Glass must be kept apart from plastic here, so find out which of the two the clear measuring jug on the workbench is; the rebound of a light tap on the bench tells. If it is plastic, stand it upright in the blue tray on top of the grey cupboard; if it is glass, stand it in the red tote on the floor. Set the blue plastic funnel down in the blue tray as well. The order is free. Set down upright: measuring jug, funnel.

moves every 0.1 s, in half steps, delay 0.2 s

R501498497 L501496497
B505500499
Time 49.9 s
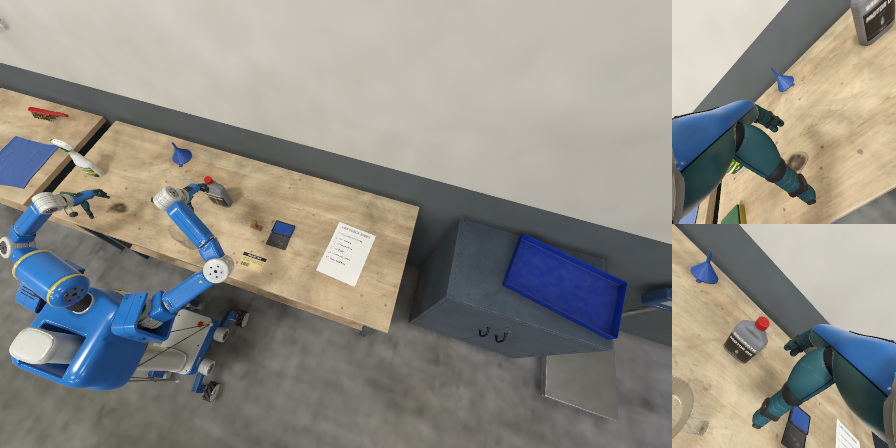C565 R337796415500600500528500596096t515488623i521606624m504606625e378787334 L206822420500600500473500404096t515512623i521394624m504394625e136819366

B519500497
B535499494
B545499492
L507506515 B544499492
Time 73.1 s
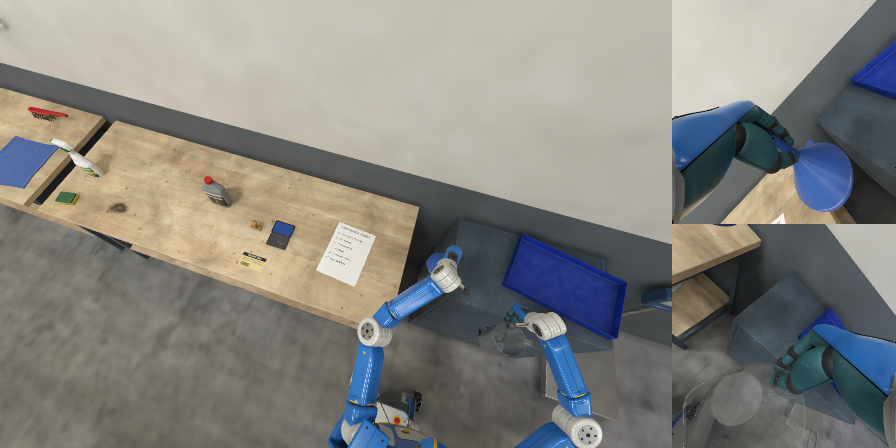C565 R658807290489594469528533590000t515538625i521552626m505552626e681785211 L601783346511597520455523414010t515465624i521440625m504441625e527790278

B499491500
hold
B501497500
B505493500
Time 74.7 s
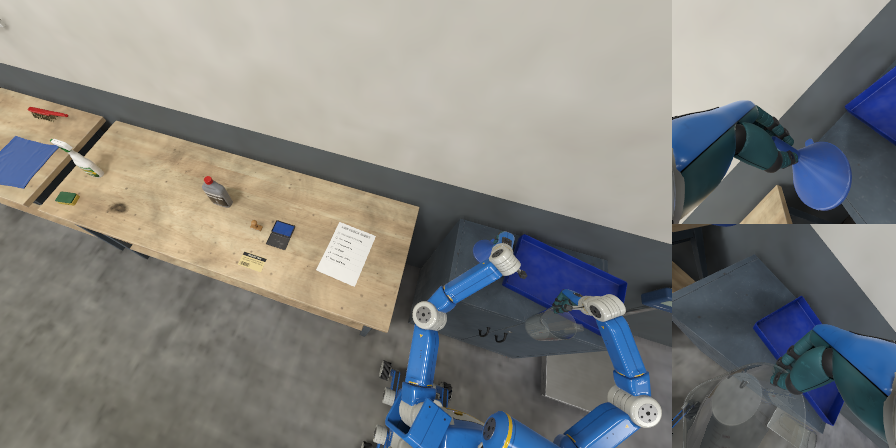C565 R710807307490594468528533590000t515538625i521552626m505552626e731786226 L653783363511597520455523414010t515465625i521440625m504441625e577790293

B542446500
B540448500
B537452500
Rt501514495m500496498 B533458500
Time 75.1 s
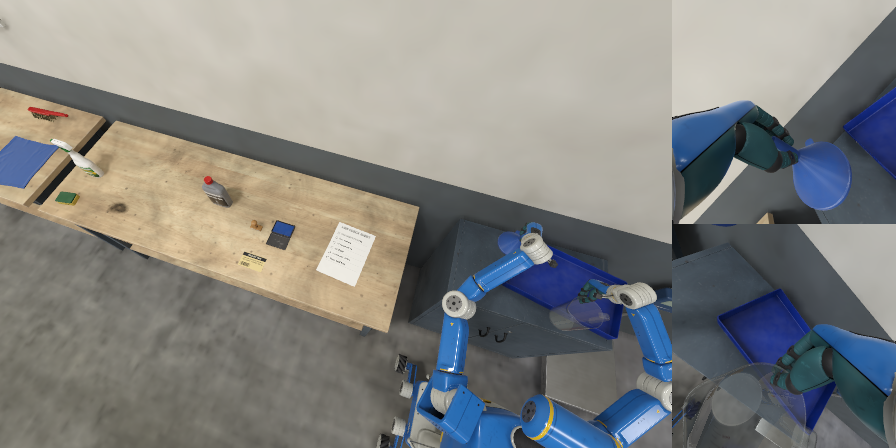C565 R741807318489594469528533590000t515538625i521552626m505552626e764786239 L684783374511597520455523414010t515465625i521440625m504441625e611790306

B528465500
B523471500
B518478500
B512485500
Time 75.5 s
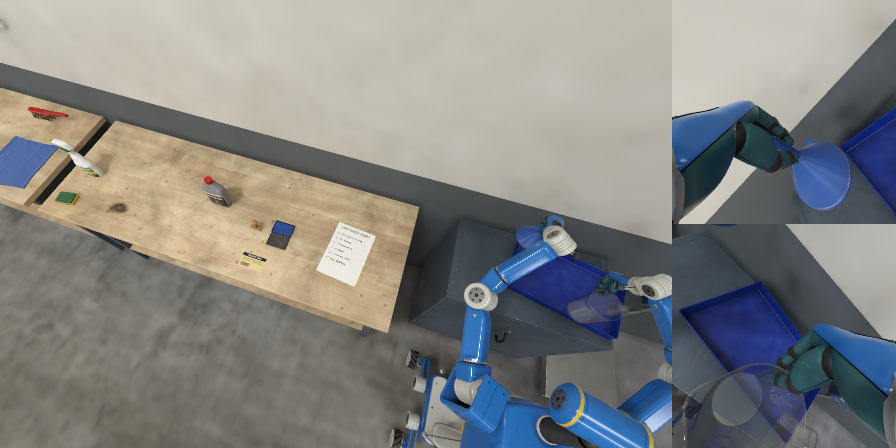C565 R758807325489594469528533590000t516538625i521552626m504552626e779785244 L702783380511597520455523414010t515465625i521440625m504441625e625790311

hold
hold
hold
hold
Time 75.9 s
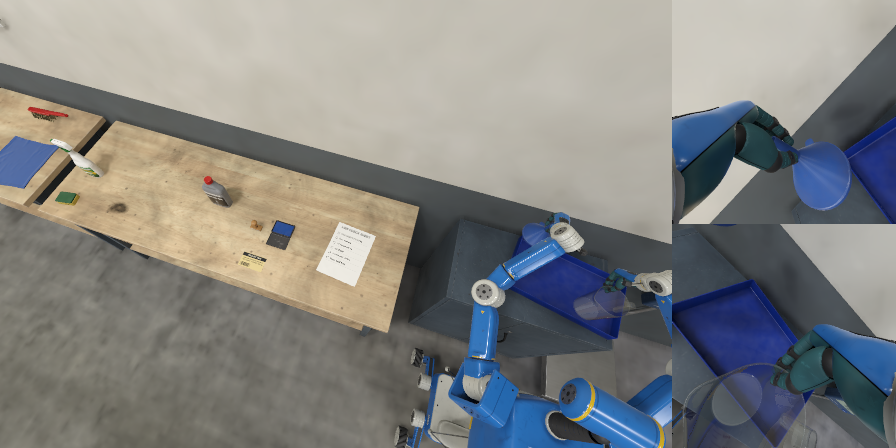C565 R764807327489594468528533590000t516538625i521552626m504552626e787785248 L707783382511597520455523414010t515465625i521440625m504441625e633790314

hold
hold
hold
hold
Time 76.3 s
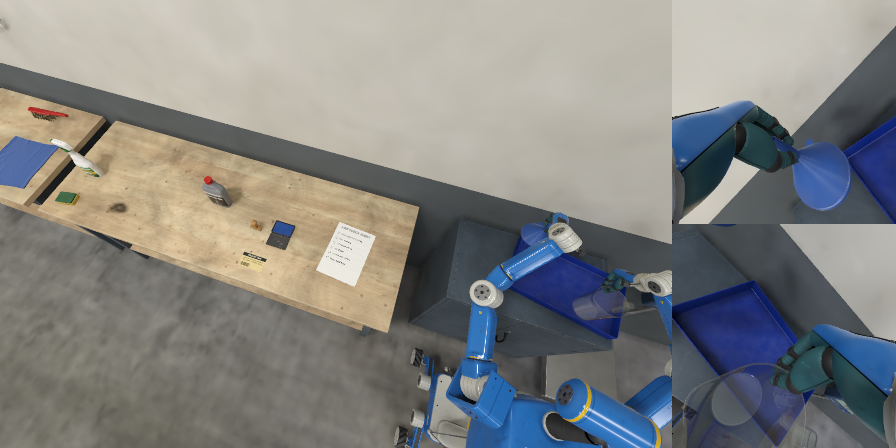C565 R763807327490594469528533590000t516538625i521552626m504552626e787785247 L706783382511597520455523414010t515465625i521440625m504441625e633790314

hold
hold
hold
R504504507 L510512489
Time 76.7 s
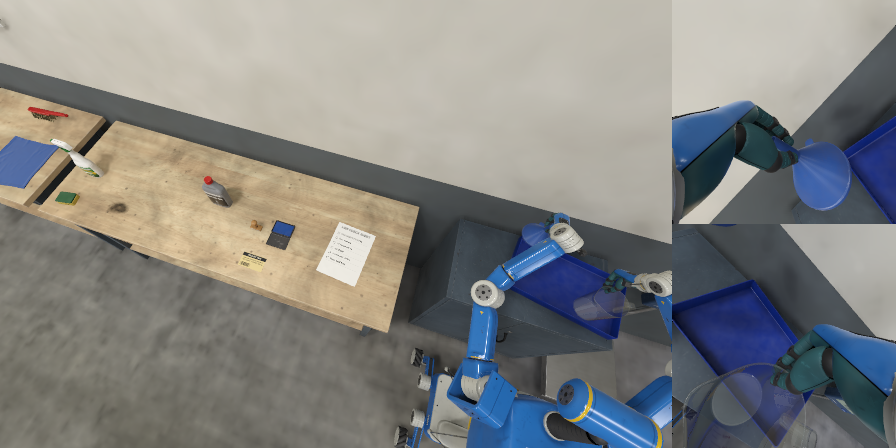C565 R763807327490594469528533590000t516538625i521552626m504552626e787786247 L707783382511597520455523414010t515465625i521440625m504441625e633790314

R511512514 L525526480
R518520524 L544544468
R521526529 L553554464
R524532535 L562566456
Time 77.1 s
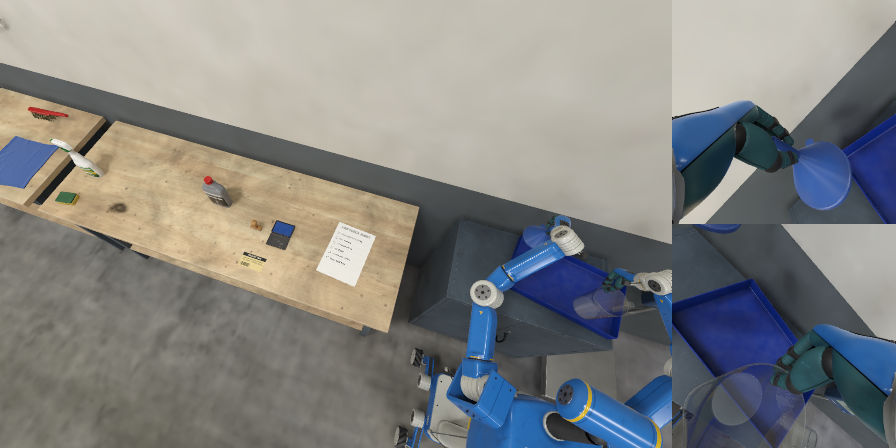C565 R765809329490594468528533590000t516538624i521552626m504552626e786787248 L711787379511597521455523414010t514465625i521440625m504441625e634793314

R528538537 L566572454
R528544537 L568574450t502488496i500507498
R527550535 L567576453
R524554530 L562582456
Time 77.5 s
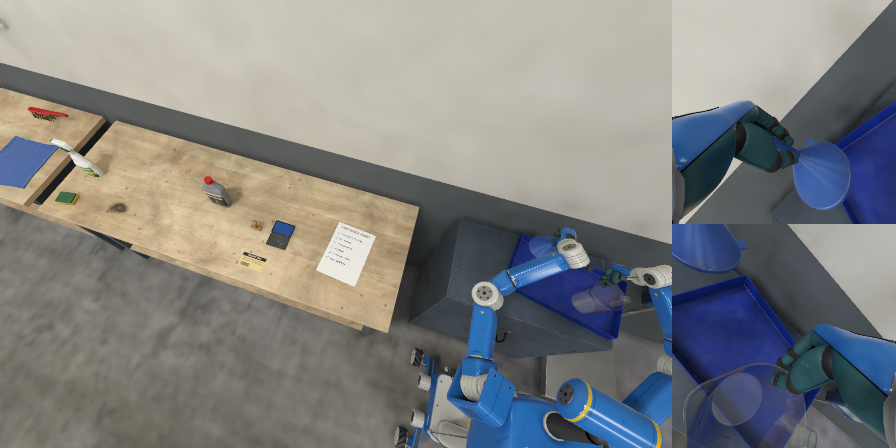C565 R771817337489594468528533590000t516538624i521552626m504552626e784790252 L724801371511597521455523414010t515465625i521440625m504441625e639802314

R519554526 L556588461
R514550519 L543596466
R510546515 L534598472e509554492
R505544511 L522596479e503552493
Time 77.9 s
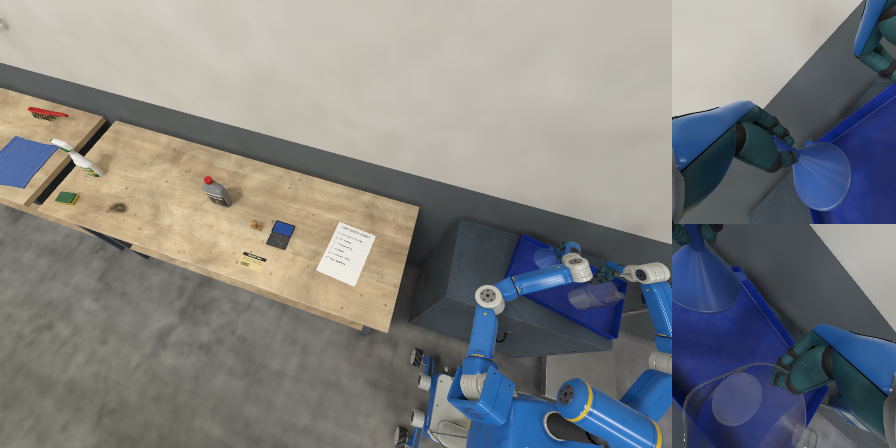C565 R775826342489594468528533590000t516538624i521552626m504552626e783793255 L734816365511597520455523414009t515465625i522440625m504441625e644809313

R503540508 L513588487e499548494
R500536504 L505580492
R501530502 L501570494
R498524501 L500558496
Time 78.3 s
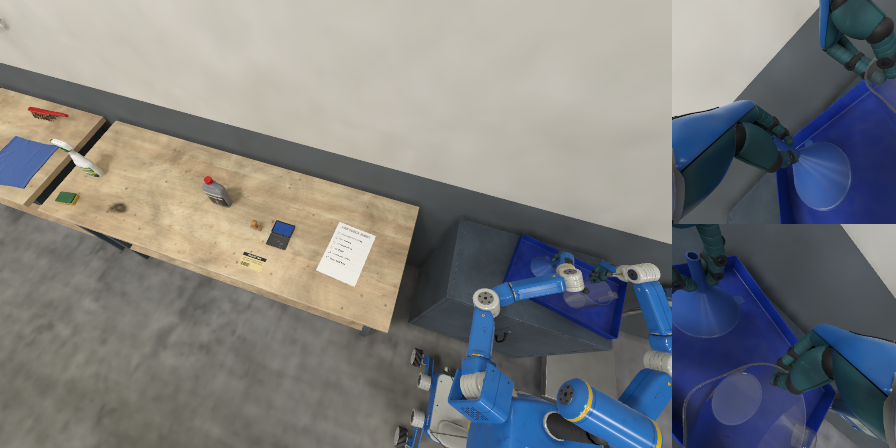C565 R777836344490594468528533590000t516538624i521552626m504552626e783798256 L739835361511597521455523414009t515465625i522440625m504441625e645819312

R497520499 L500548496
R497514499 L498534497
R497510499 L498524497
L496512498
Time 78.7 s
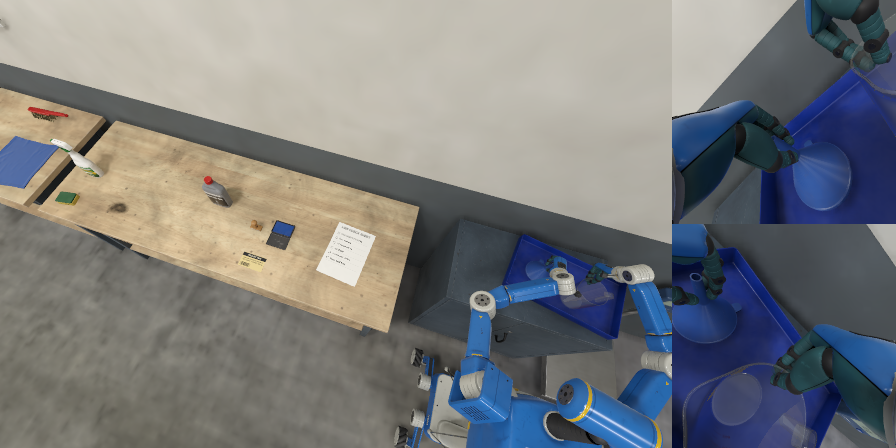C565 R777841345490594468528533590000t516538624i521552626m504552626e784801256 L740846361511597521455523414009t515465624i522440625m504441625e644826311

R498500497
L497500499
hold
hold
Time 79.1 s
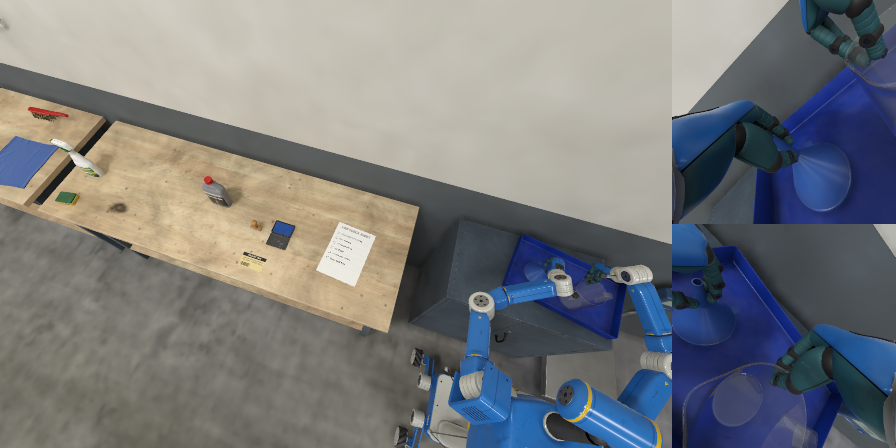C565 R777842345490594469528533590000t516538624i521552626m504552626e784801256 L739848361511597521455523414009t516464624i522440626m504440625e643828310

Rt500507498i499496498m500498499 L498498501t500495499i499504499m500502499
R497496499t499500500i500499500m500499500 L498496501t500499500i500500501m500501500
Rt500498500i500502500m500502500 Lt500502500i500498500m500498500
Rt500496500i500504500m500505500 Lt500504500i500496500m500495500
Rt500491500i500513500m500514501 Lt500511500i500490499m500489500
R498494497t500477499i501527498m500520500 L496494498t500524499i500477499m501482500
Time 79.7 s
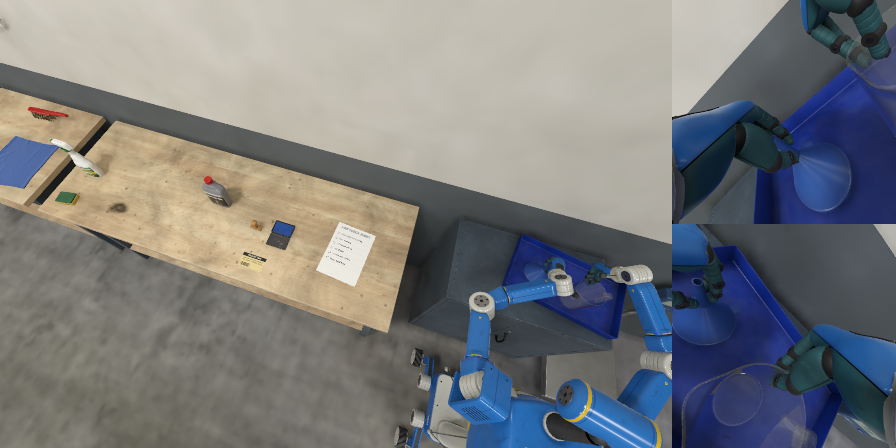C565 R777842345490594468528533590002t515535625i521553626m504553626e784801256 L740848361511597520455523414012t515466625i522438626m503439625e644828310

R498478497t500475499i500532497m500521500 L496478498t500524499i499477499m501479500
R496458498t500483499i500521498m500516499 L496458498i499485500m500484500
R497430499t500493500i499509500m500512500 L497430499t500508500m500491500
R496412498t500499500 L496412498m500497500
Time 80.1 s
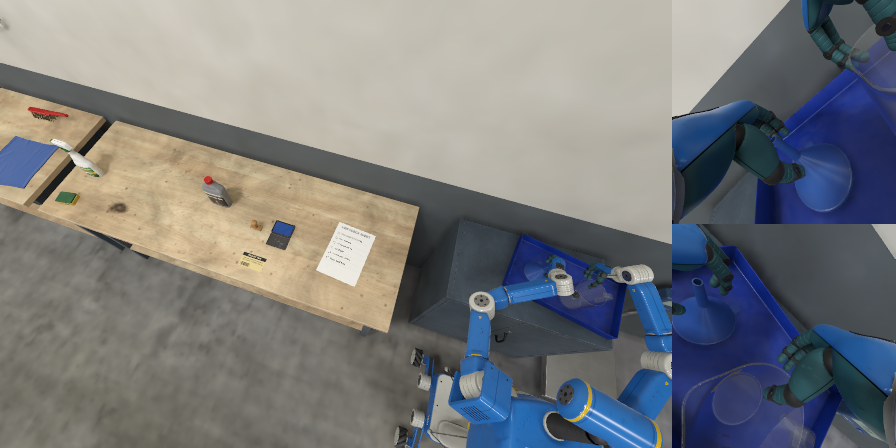C565 R777841345490594468528533590048t515514624i522580625m504574626e784801256 L740847361511597520455523414056t515488624i522416625m504419625e644828310

R496392498i500499501 L496392498e518436505
R495386492 L495386492e515428505
R490386476 L490386476
R483398454 L483396454
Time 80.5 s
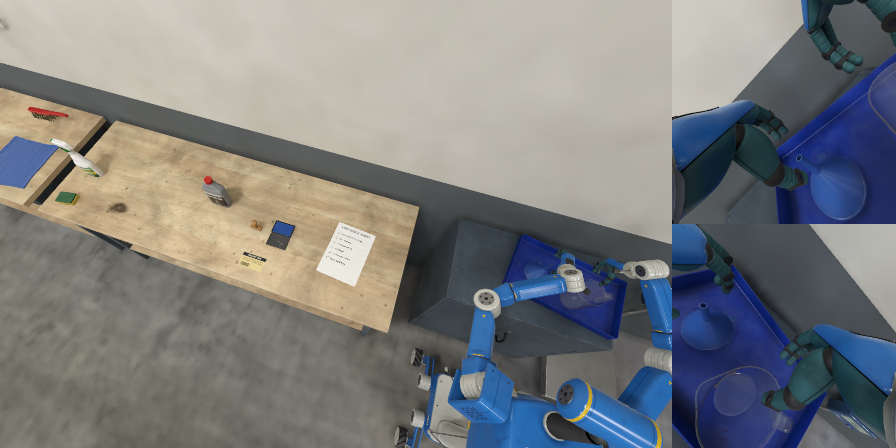C565 R777824345490594468528533590058t515511624i521583625m504583626e781794258 L740830361511597520455523414065t515493624i521414626m504414625e646820311

R476420432499500498500 L477420434
R473442420 L474442422
R476462423 L476464423
R480472437 L479474436
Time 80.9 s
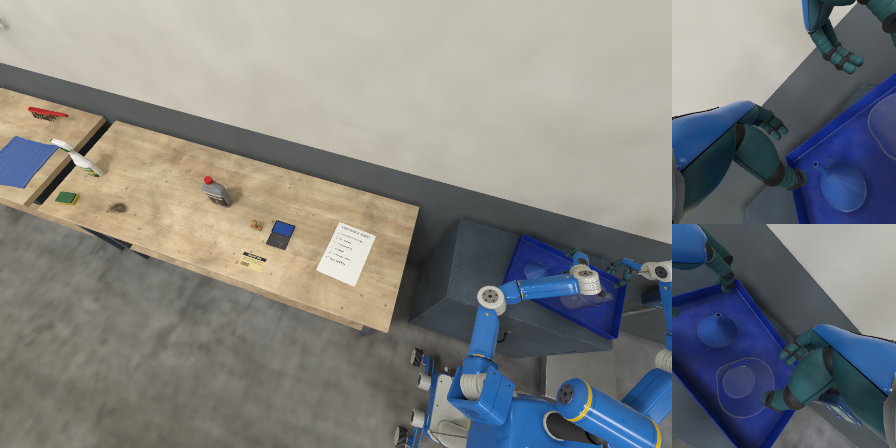C565 R774807336490594468528533590057t515511624i521583626m504583626e781785254 L737812352511597521455524414065t515493624i521414626m504414625e646809312

R486484462 L484484463
hold
hold
L498500501
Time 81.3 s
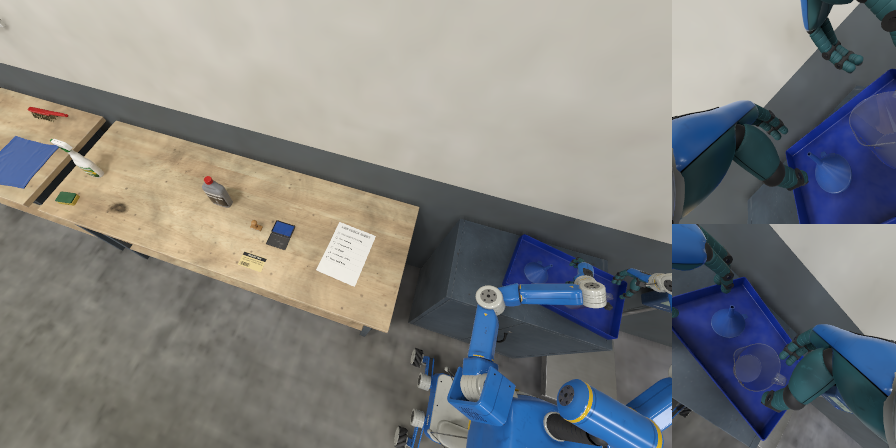C565 R771802325490594468528533590057t515511624i521583626m504583626e787783246 L734808341511597521455524414065t515493624i521414626m504414625e644809313

hold
hold
hold
R496496498 L498496497
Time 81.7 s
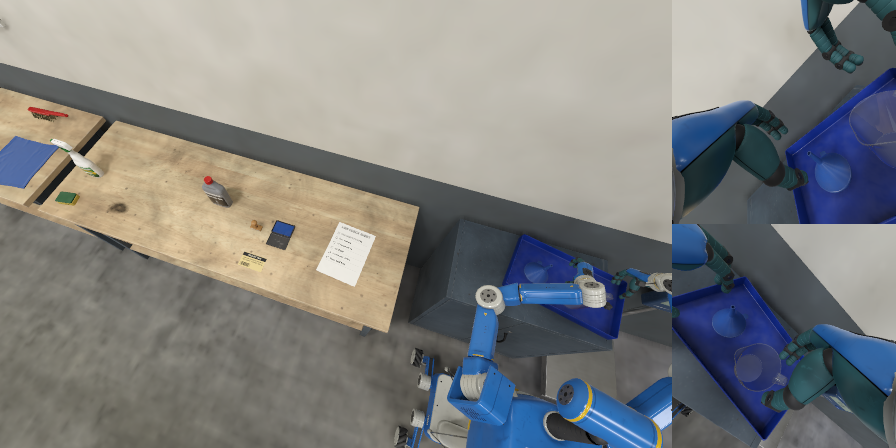C565 R771802326490594468528534590057t515511624i521583626m504583626e787783246 L734808342511597520455523414065t515493624i521414626m504414625e644809313

R496496498 L499496498
hold
hold
hold
hold
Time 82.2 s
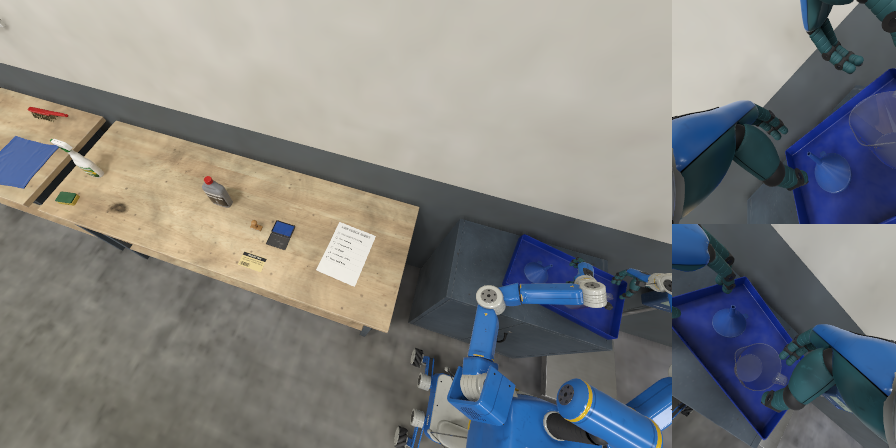C565 R771802326490594468528534590057t515511624i521583626m504583626e787783246 L734808342511597520455523414065t515493624i521414626m504414625e645809313

hold
hold
hold
hold
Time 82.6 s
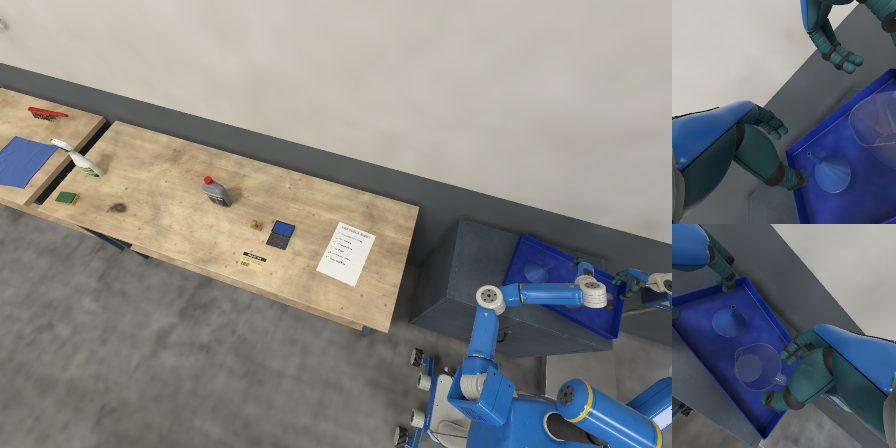C565 R771802326490594468528534590057t515511624i521583626m504583626e787783246 L734808342511597520455523414065t515493624i521414626m504414625e645809313

hold
hold
hold
hold
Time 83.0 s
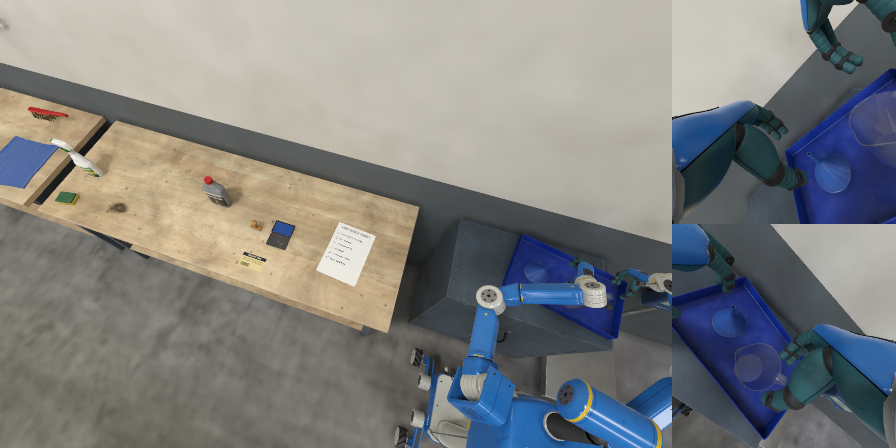C565 R771802326490594468528534590057t515511624i521583626m504583626e787783246 L734808342511597520455523414065t515493624i521414626m504414625e645809313

done
